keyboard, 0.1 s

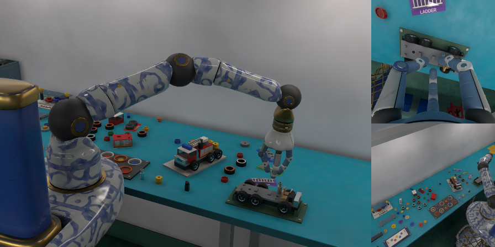R 293 640 1160, -6 100 4, 76 7 -64, 22, tips 0 -19 147, 17 10 147, -17 10 147. Base. Camera 757, 1 39 92, 100 -2 0

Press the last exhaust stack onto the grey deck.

> a26 w8 x16
